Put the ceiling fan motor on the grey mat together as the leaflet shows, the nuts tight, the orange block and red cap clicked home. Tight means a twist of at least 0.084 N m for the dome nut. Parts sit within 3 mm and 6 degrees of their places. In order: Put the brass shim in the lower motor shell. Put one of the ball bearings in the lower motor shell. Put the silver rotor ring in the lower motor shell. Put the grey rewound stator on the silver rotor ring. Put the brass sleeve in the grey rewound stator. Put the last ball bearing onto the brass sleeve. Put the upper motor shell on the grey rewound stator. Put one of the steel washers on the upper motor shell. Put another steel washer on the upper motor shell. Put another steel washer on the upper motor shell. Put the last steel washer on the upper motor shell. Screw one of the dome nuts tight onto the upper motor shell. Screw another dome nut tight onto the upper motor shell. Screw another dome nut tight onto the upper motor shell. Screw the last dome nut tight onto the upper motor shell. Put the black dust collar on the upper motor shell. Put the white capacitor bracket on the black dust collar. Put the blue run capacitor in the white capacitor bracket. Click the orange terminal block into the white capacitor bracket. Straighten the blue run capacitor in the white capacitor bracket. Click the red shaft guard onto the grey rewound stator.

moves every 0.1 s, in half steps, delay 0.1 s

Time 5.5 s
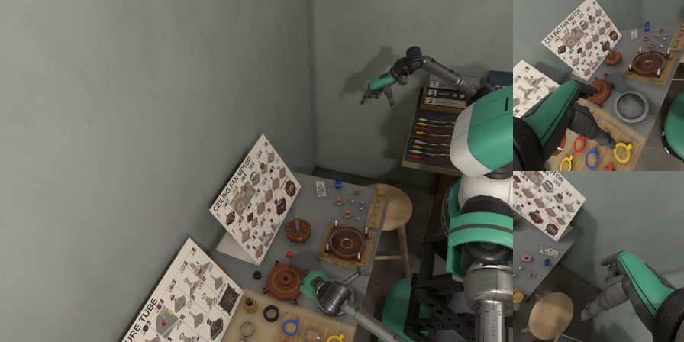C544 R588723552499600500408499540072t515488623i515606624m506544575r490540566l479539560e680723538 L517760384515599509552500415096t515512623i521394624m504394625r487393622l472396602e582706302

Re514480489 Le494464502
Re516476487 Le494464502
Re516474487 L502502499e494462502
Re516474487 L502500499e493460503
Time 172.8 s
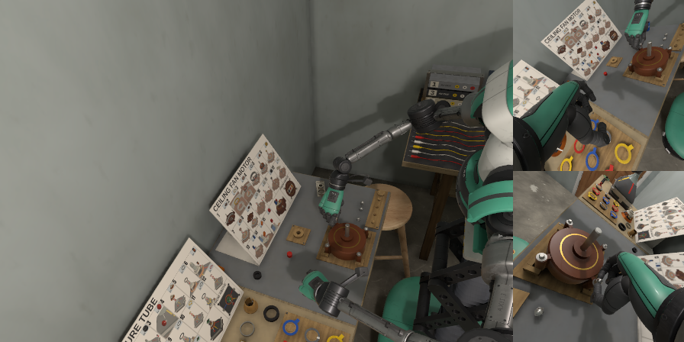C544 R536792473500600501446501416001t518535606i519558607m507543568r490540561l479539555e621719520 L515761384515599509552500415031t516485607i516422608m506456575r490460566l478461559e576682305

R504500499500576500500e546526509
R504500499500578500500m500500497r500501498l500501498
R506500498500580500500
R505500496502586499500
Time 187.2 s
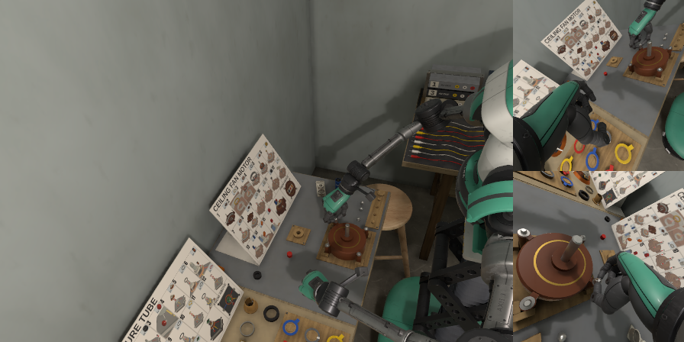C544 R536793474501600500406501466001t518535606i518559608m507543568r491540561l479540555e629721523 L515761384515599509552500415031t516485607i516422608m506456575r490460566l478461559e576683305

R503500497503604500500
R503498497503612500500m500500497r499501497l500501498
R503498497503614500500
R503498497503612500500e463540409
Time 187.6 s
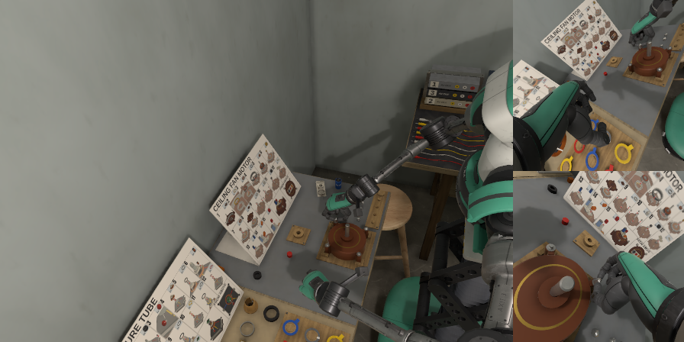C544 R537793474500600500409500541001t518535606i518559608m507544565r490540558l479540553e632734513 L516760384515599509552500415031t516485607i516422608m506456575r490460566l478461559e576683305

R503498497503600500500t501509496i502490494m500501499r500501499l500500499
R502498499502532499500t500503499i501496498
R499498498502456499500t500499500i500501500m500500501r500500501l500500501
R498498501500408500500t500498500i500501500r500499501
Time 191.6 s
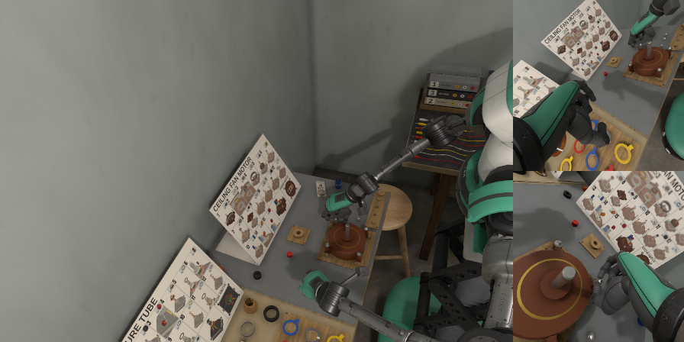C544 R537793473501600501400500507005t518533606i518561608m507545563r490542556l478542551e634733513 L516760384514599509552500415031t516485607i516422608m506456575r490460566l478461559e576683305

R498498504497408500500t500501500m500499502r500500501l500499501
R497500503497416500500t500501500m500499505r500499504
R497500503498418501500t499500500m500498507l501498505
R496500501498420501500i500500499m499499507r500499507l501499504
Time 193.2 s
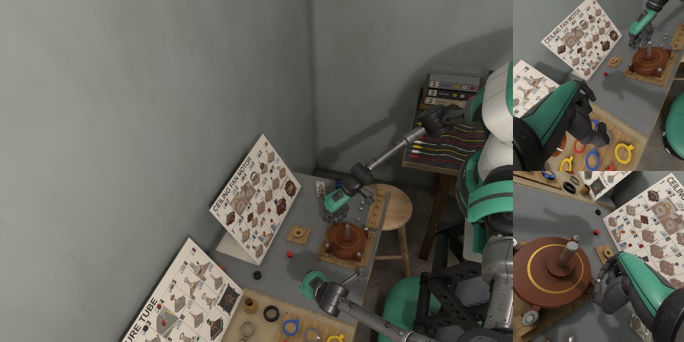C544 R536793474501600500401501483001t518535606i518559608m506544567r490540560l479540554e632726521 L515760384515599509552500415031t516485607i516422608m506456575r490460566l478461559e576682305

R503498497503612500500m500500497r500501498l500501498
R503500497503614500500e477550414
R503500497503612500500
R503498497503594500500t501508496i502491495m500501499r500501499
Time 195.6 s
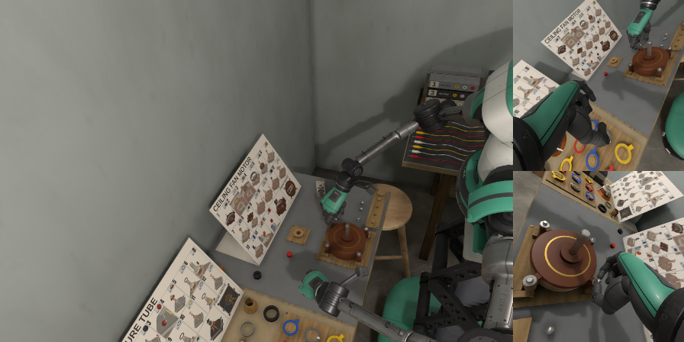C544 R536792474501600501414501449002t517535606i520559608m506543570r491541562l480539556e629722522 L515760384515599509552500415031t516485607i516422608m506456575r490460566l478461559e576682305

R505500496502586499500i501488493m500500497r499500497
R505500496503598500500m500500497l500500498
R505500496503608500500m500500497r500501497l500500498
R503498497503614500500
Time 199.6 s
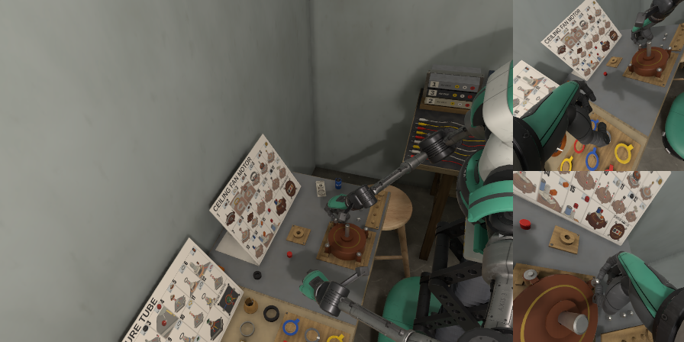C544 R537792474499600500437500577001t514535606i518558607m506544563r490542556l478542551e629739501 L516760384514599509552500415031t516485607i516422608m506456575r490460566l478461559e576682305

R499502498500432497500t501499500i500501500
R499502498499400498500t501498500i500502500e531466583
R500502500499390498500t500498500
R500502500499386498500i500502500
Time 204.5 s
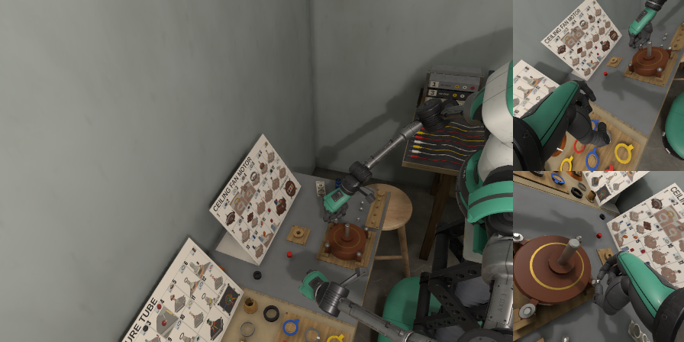C544 R536792474500600501405500470002t515535607i518557608m507545563r490543556l478542551e630722523 L515760384515599509552500415031t516485607i516422608m506456575r490460566l478461559e576683305

R505502496500532500500
R505502496500532500500
R503502495500532500500i505479485
R503502495500534500500
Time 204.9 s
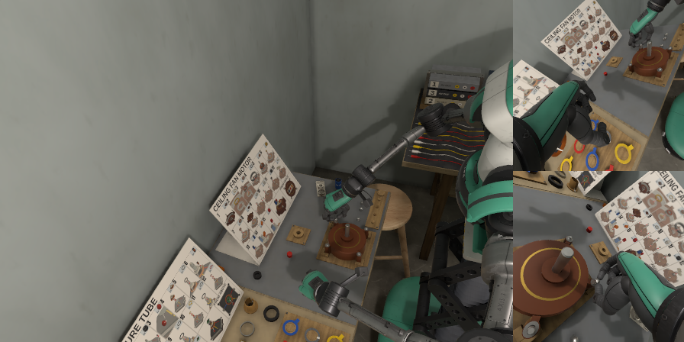C544 R536792474500600500400500490001t515535607i519557608m507545563r490543556l478542551e631725521 L515761384515599509552500415031t516485607i516422608m506456575r490460566l478461559e576683305

R505502493500528500500
R505502493502518499500
R504502492500512497500
R504502492499510498500
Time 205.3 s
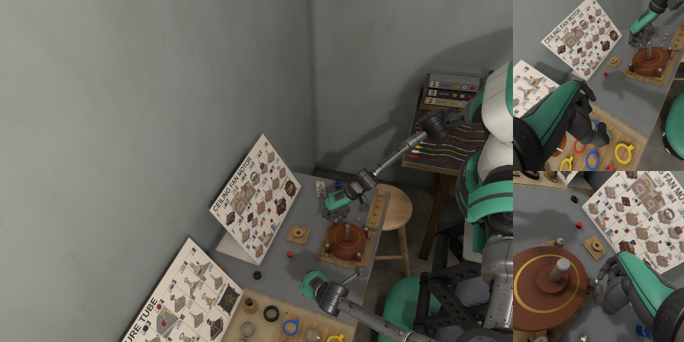C544 R536792475500600501400500508001t515535607i518557608m507545563r490543556l478542551e632728518 L515761384515599509552500415031t516485607i516422608m506456575r490460566l478461559e576683305

R504502492500510500500
R504502492500512500500
R504502492500512500500
R504502492500510500500
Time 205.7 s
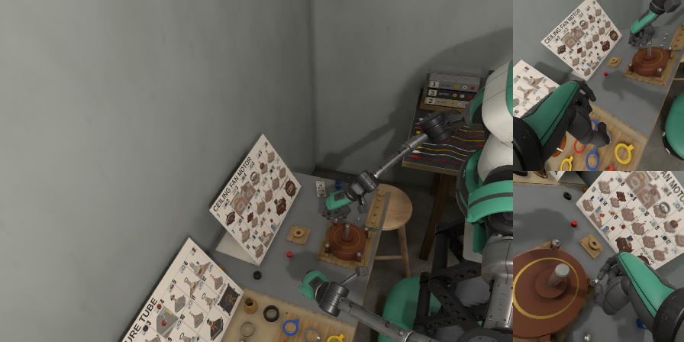C544 R536792475499600500402499517001t514535607i518557608m507545563r490543556l478542551e633730517 L515760384515599509552500415031t516485607i516422608m506456575r490460566l478461559e576683305

R504502492499510498500
R502502490499510498500t509524483
R502502490502510499500e491502492
R502502490502512499500
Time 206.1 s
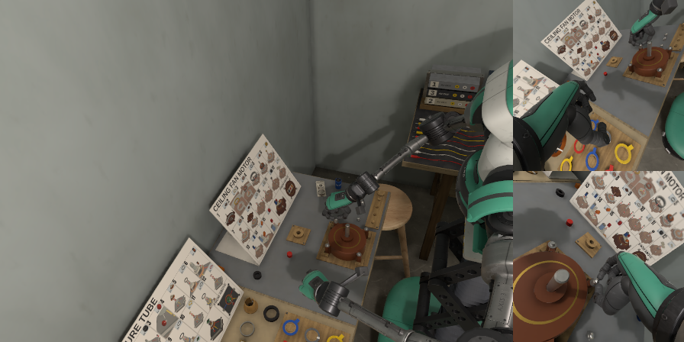C544 R536792475499600500403499524001t514535607i518557608m507545563r490543556l478542551e632731516 L515760384515599509552500415031t516485607i516422608m506456575r490460566l478461559e576683305

R502502490499518498500
R502502490499526498500
R502502490500530500500
R501502489500532500500
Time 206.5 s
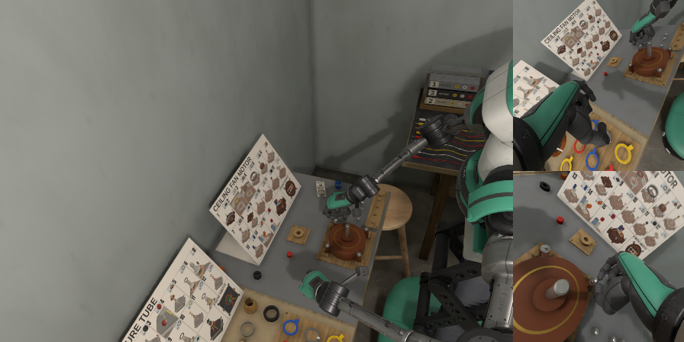C544 R537792475500600501408500539000t516536606i519556607m507545563r490543556l478542551e631732513 L516760384514599509552500415031t516485607i516422608m506456575r490460566l478461559e576683305

R497500487500526500500i505481486
R496500485499516498500
R496500485499512498500
R494500487500510500500
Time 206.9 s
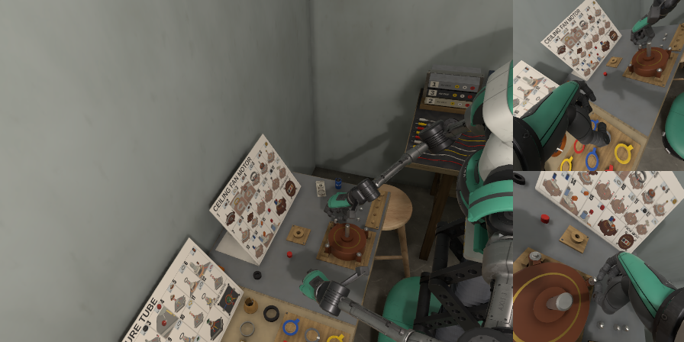C544 R538792475500600500416500554000t516537606i519556607m507545563r490543556l478542551e631735510 L516760384514599509552500415031t516485607i516422608m506456575r490460566l478461559e576683306

R494500487500510500500
R494500487500510500500
R494500487499516498500
R494500487499524498500
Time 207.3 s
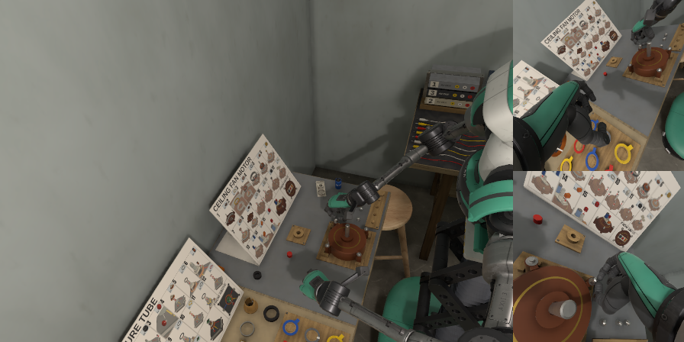C544 R538792475499600501421499561000t516537606i519556607m507545563r490543556l478542551e630736507 L516760384514599509552500415031t516485607i516422608m506456575r490460566l478461559e576683305

R494500487500520500500
hold
hold
R499500498500500500500t510521484
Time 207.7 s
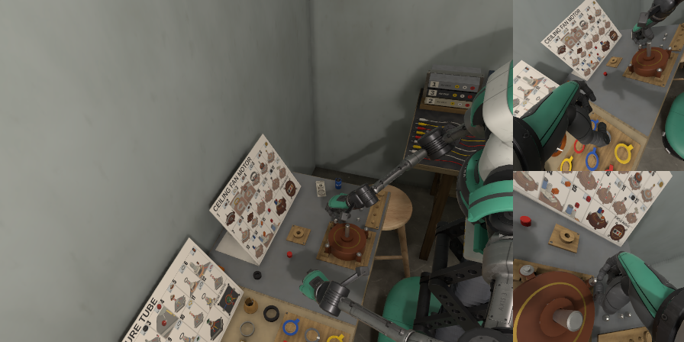C544 R538792475499600501429499570000t515538606i519556607m507545563r490543556l478542551e628737504 L516760384514599509552500415031t516485607i516422608m506456575r490460566l478461559e576683305

hold
Rt510523484i505481487
Rt504520487i504482488
hold
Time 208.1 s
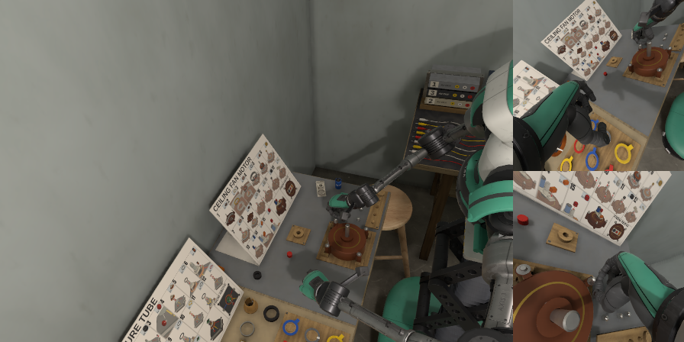C544 R538793476499600501429499570000t517541604i519551605m507545563r490543556l478542551e629737505 L516760384514599509552500415031t516485607i516422608m506456575r490460566l478461559e576683305

R493498488499498498500t504517488i504484489m500500501l500500501
R492500483499496498500t502507495i501494495m500498503r500500503l500500503
R491500482499476498500t501495500i499506500m500499506r500496506l501498506
R489500483499442498500t501490502i499511502m500500510r500496507l501497507
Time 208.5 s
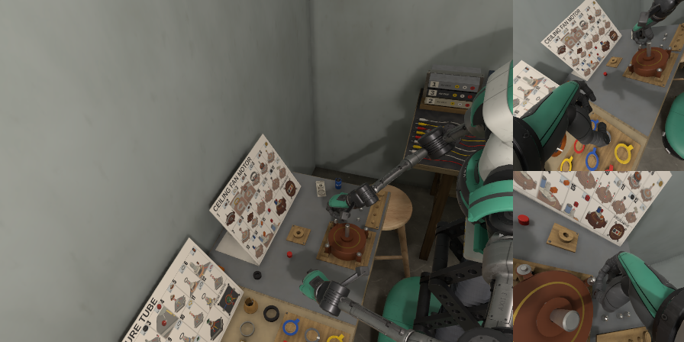C544 R538792476500600501427499569000t517542605i519552606m507543565r490543558l478542553e629737504 L516760384514599509552500415031t516485607i516422608m506456575r490460566l478461559e576683305

R489498483497418500500i499511502r500498506l500499503
R493498485497412500500t503490503i499507502l500500502e515460560
R497498484497412500500t505492502i499502500l500500502
R499498498500412500500t501498500i500499500r500501501
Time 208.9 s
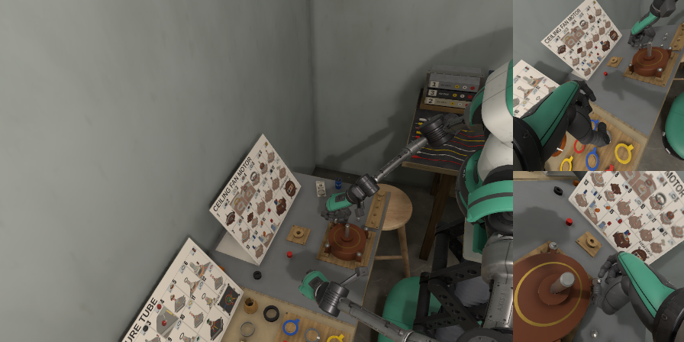C544 R536793473500600500402500519008t517531607i518564608m507544574r490540565l478540558e632732514 L515760384515599509552500415031t516485607i516422608m506456575r490460566l478461559e576683305

R498500501498412501500t500501500
R497498503498414501500t499502500i500499500r500500501
R497498503497418500500i500499500
R496496501497422500500t500501500
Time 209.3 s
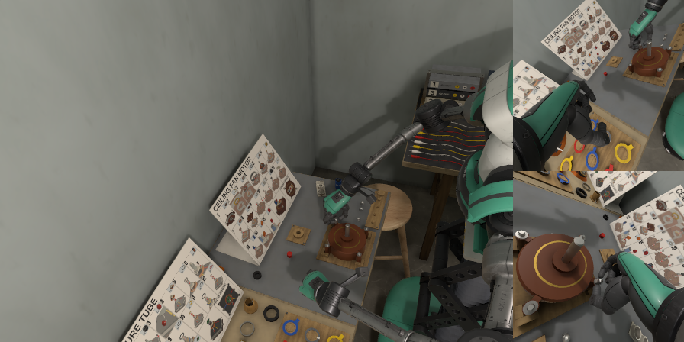C544 R537793473501600501410501457007t518531607i518563608m507544574r490540566l478539560e630722523 L516760384514599509552500415031t516485607i516422608m506456575r490460566l478461559e576682305

R496496501498424501500t500501500
R496498498498420501500
R497498497498424501500
R497496497498452501500
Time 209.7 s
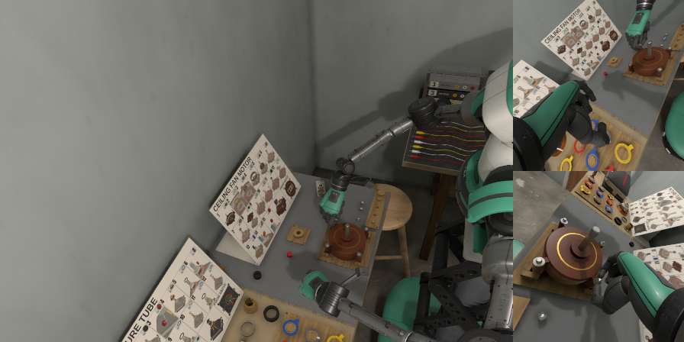C544 R536793473500600501454501411006t518532607i518562608m507544574r490540566l478539560e620717520 L515760384514599509552500415031t516485607i516422608m506456575r490460566l478461559e576682305

R499496498498482501500
hold
R501500502
Rt500503500i500497500
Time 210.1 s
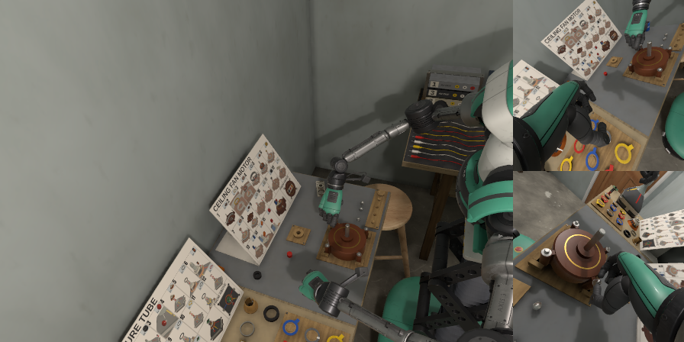C544 R536792473500600500461500408006t518532607i518562608m507544574r490540566l478539560e618718519 L515760384515599509552500415031t516485607i516422608m506456575r490460566l478461559e576682305

R500500500500502500500t500504500i501495500
R500500500502504499500t500504500i501495500
R500500500502504499500t500498500i501495500
R501500502500506500500t501504497i501495497r500500499l501500499
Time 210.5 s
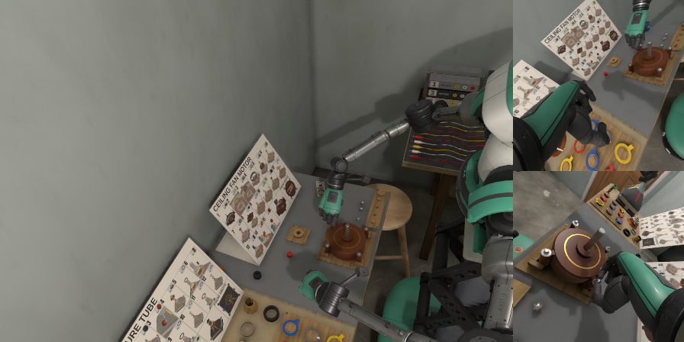C544 R536792473500600501459501409002t518534607i519558609m507544574r490540566l478539560e619718519 L515760384515599509552500415031t516485607i516422608m506456575r490460566l478461559e576682305

R501500502500512500500t501514491i502487491m500500497r500500497l501500498
R501500502500518500500t503522486i504481485l501500497
R501500502500524500500t503522486i503479484m500500497r500500497
R503500500500530500500t503523485i502478483m500500497r500500497l500500498
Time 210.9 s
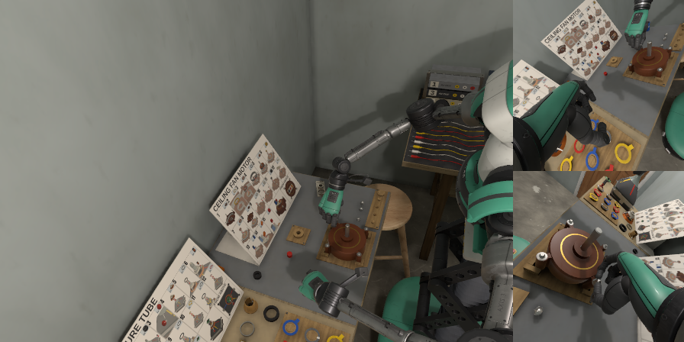C544 R536792473500600500450501413001t517535606i521558608m507544571r490540564l479539557e620717520 L515761384515599509552500415031t516485607i516422608m506456575r490460566l478461559e576682305

R500500503500532500500m500500497r500500497l500500498
R498500504500532500500m500500497r500500497l500500498
R498500501500498500500t506523484m500500497r500500497l501501498
hold
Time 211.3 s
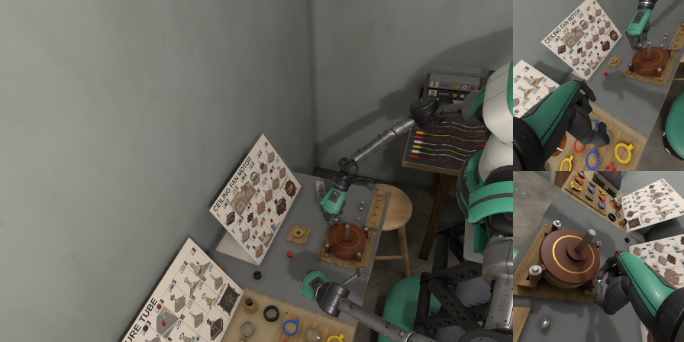C544 R536792473500600500434500425001t515535607i519558609m507544567r490540560l479540555e623717523 L516760384514599509552500415031t516485607i516422608m506456575r490460566l478461559e576682305

Rm500500497r500501498l500501498
R500500500
hold
Rt505521486i504479485m500501498r499501499l500501499
Rt503510495i502489494m500501500r500500499
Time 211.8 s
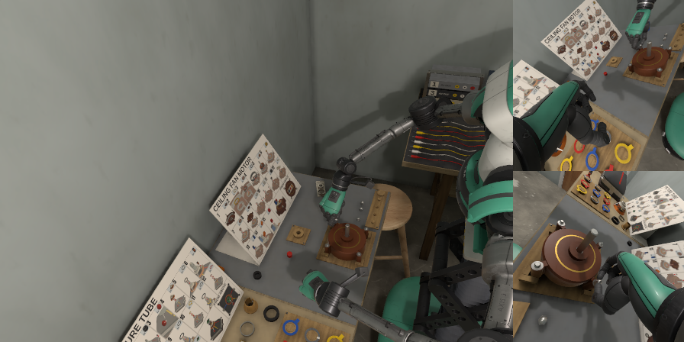C544 R536792473500600500439500421001t516535607i519558609m507544564r491541558l479541552e622717522 L515760384514599509552500415031t516485607i516422608m506456575r490460566l478461559e576682305

R500500500500496500500t500499500i499500500m500500501r500500501l500500501
R500500500500478500500i500501500l500499501
R500502500500456500500t501501500i499498499m500499506r500499505l500498505
R499500498500460500500t502506497i501493496m500499508r500500507l501498506
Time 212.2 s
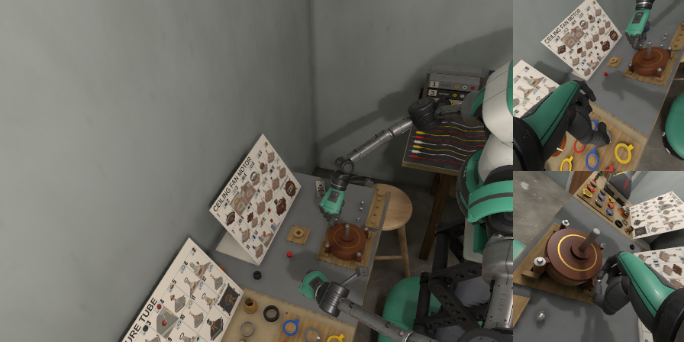C544 R536792473500600500453500412002t516534607i518559609m507544566r490540559l478540554e620718520 L516760384514599509552500415031t516485607i516422608m506456575r490460566l478461559e576682305

Rt502511495i502489494m500500504r500501503l501500502
R500500500500512500500t502514492i503487492m500501498r500501498l501501498
R501500502500534500500m500500497
R501500502502554499500m500500497r499500497l500500498
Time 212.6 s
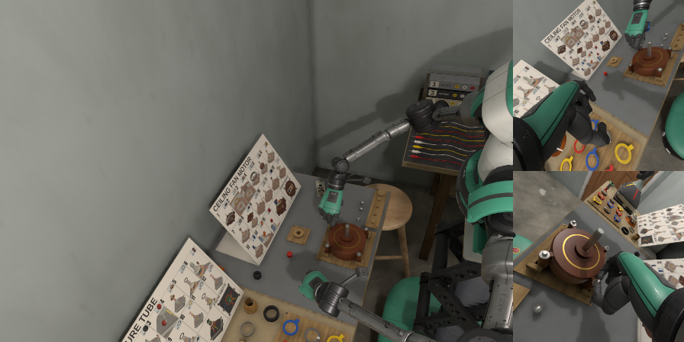C544 R536792473500600500453500412002t517534607i518558608m507544569r491541561l479540555e619718519 L515761384515599509552500415031t516485607i516422608m506456575r490460566l478461559e576682305

R503500500502568499500m500500497r499500497l500500498e539506520
R504500502500576500500m500500497l500500498e544522511
R504500502500580500500
R503500503500582500500m500501498r500501498l500501498
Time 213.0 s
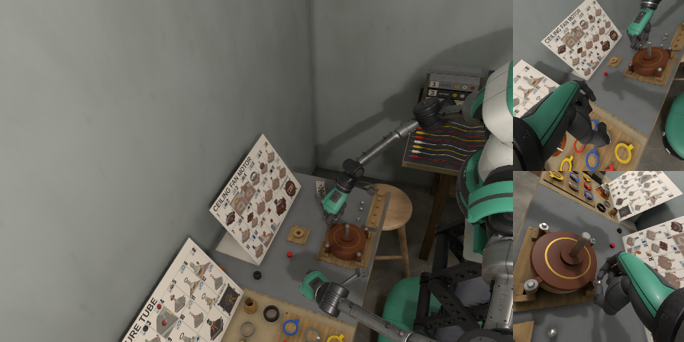C544 R536792473501600501417501445002t513534607i519558609m507544565r490541558l479540553e627719523 L515761384515599509552500415031t516485607i516422608m506456575r490460566l478461559e576682305

R503502503500586500500
R502502506503600500500
R503502507503610500500m500500499r500501499
R503500510503614500500
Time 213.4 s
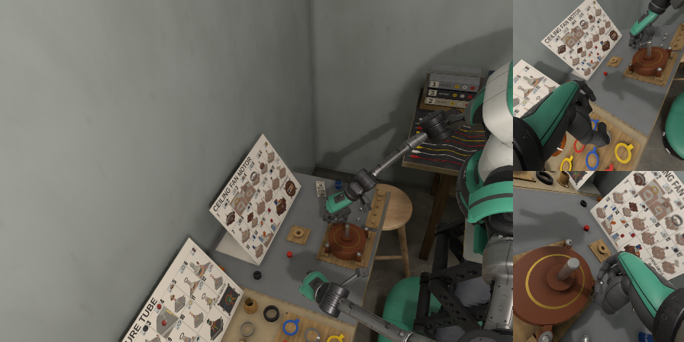C544 R537792472501600500400501509000t516536606i519557608m507545563r490542557l478541551e633729518 L515761383515599509552500415031t516485607i516422608m506456575r490460566l478461559e576682305

R503500513504614499500e470544419
R506502513503612497500t501508496i501494497r500501499e458530413
R507504512503580497500t501507497i501494498r500501500e469518435
R508504514502502499500t500502499i500499500m500499504r500500503l500500501e503500503
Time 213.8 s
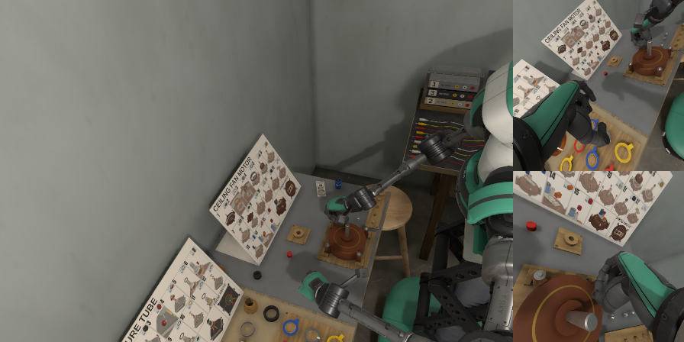C544 R536792471499600500437500577000t518540604i520551605m507545563r490543556l478541551e628739500 L515761383515599509552500415031t516485607i516422608m506456575r490460566l478461559e576683305

R508504514500434497500t500495501i499507502m499499509r500499504l501498506e532484562
R507504512500400497500t499492503i498511503m499501508r500498508l501498507e539468587
R506504513499390498500i498512504m500500506r500499504e533454589
R504504512499388498500t499496501i497511504m500500502l500500503e521446583
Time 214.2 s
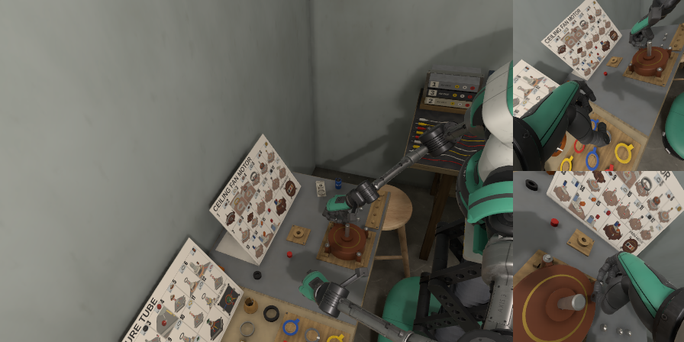C544 R536792472500600501408500539000t518535606i520556605m506545571r490541562l479539557e630736507 L515761384515599509552500415031t516485607i516422608m506456575r490460566l478461559e576682305

R502504509499392498500i498508503m500500502r500500502l500500502e503440567
R498500501497402500500i499501500m500500502
R496496501496410501500i500497499
R497498500497416500500r500499501
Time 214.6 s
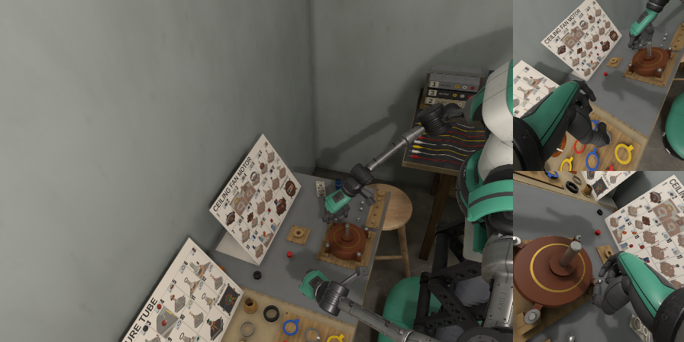C544 R537793473501600501409502458007t517532606i517564608m506544574r490541565l479539560e630722523 L515760384515599509552500415031t516485607i516422608m506456575r490460566l478461559e576682306

R497498500498420501500r500499501
R497498500497422500500
R496498498497430500500
R496496495496442501500
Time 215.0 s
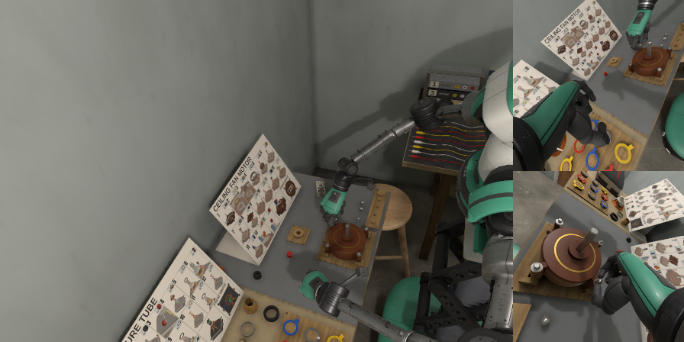C544 R536793473501600501441502420006t517532606i518562608m506544574r490540566l479539560e624718522 L515760384514599509552500415031t516485607i516422608m506456575r490460566l478461559e576682305

R499498498497464500500
R500498500
R500498500500496500500
hold
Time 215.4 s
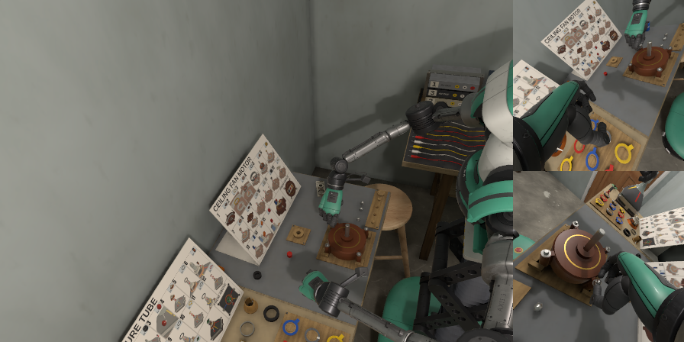C544 R536792472501600500460500409006t517532606i518562608m506544574r490540566l479539560e619719518 L515761384515599509552500415031t516485607i516422608m506456575r490460566l478461559e576682305

Rt501501500
Ri500499500
R500500500500502500500t500504500i500495500
R500500500500504500500t500499500i501495500
R500500500500506500500i501495500
Ri501495500e502494506
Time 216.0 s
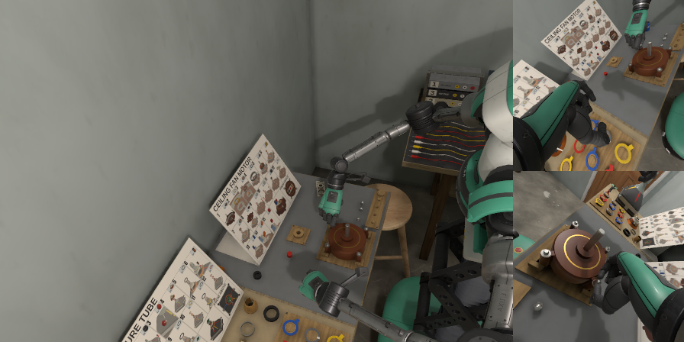C544 R536792473500600500459500409003t518533607i518559608m506544574r490540566l479539560e619719518 L515760384515599509552500415031t516485607i516422608m506456575r490460566l478461559e576682305

R500500500501508502500t500501499i500498499
R501500502500516500500t501511495i502491494m500500498r500501499l500500498
R501500502500522500500t502520490i503484488m500500497r500500497
R503500500500528500500t503524486i504479484m500500497l501500497
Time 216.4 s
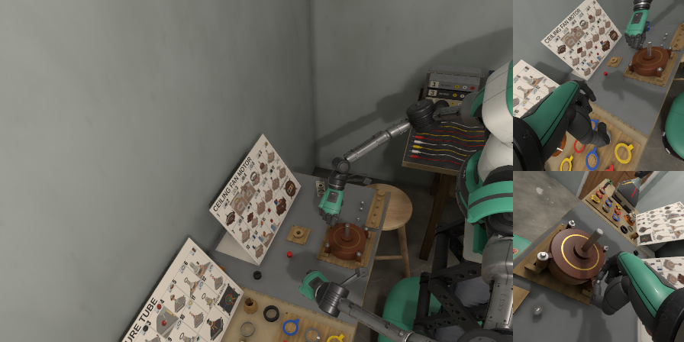C544 R536792473500600500452500412003t518532606i519556608m506544574r490540565l479539559e620718520 L515761384515599509552500415031t516485607i516422608m506456575r490460566l478461559e576682305

R503500500500532500500m500500497r500500497
R503500500502532499500t504524484i504477482m500500497r500500497l501501497
R501500502502532499500m500500497r500500497
R501502502500532500500i505477482m500500497r500500497l500500498
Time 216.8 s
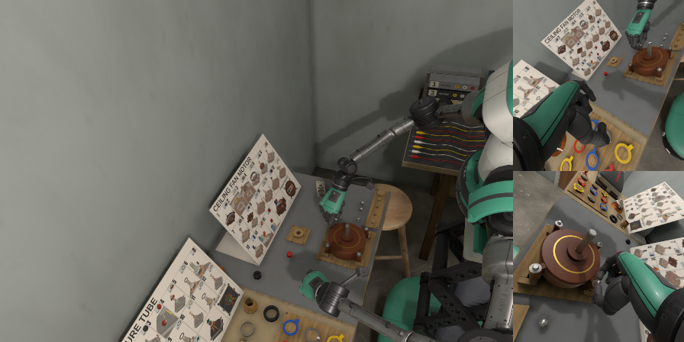C544 R536792473500600500434501425002t515534607i519557609m506544570r490540562l479540556e623717523 L515760384514599509552500415031t516485607i516422608m506456575r490460566l478461559e576682305

R500500500500494500500m500500497r500500497l500500498
hold
Rt507524483m500500497r500501498l500501498
hold
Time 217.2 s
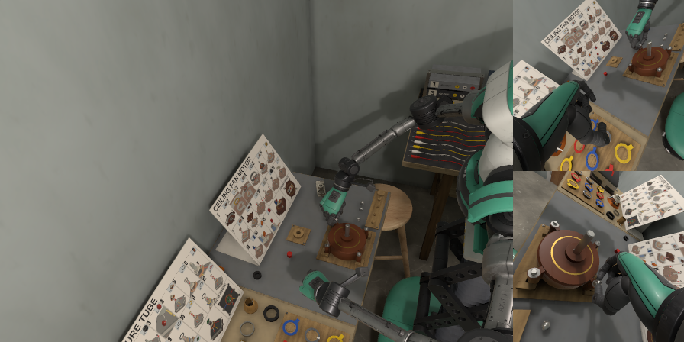C544 R536792473501600501432501427002t515534607i519557609m506544566r491540558l479540553e623717523 L516760384514599509552500415031t516485607i516422608m506456575r490460566l478461559e576682305

hold
R500498500t505519488i504481487m500501499
Rt502507496i501493496m500501500
Rt500499500i500501500m500500501
Rt500498500
Rt500497500i500502500
